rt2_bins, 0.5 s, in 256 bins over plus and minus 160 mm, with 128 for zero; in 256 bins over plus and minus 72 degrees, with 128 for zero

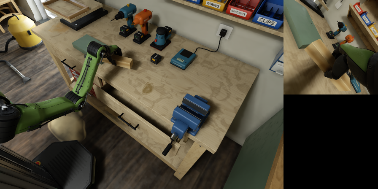R 674 -85 962, 27 -18 -95, 86 49 15, 39, tips 16 18 124, 22 73 125, 4 71 125, -12 69 122. Camera 163 -702 1651, 47 38 -80, 63 -78 -1

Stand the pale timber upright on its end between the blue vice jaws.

0 126 109 137 133 123 119 190 128 128 128 128 128 128 128 128 128 128 128 128
